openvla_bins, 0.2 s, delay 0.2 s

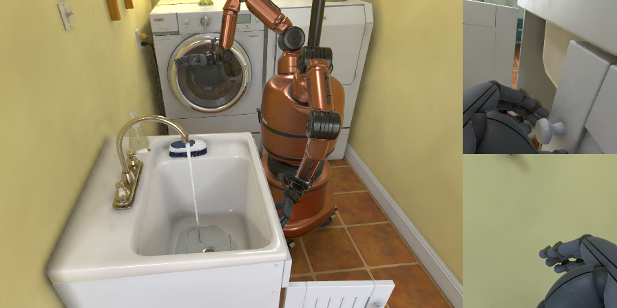R -211 -425 1362, -42 46 -78, -90 -13 41, 81, tips 13 -10 103, 18 89 104, 3 90 105, -11 90 102. L 142 252 1138, -83 53 18, -17 -55 82, 39, tips 13 -14 104, 17 -65 105, 3 -65 106, -11 -65 102. Camera 1483, -2 -83 -56

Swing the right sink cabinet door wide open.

128 128 128 128 128 128 255 128 128 128 128 128 128 128 128 128 128 128 128 128 128 128 128 128 128 92 128 124 128 128 132 128 128 133 128 128 131 128
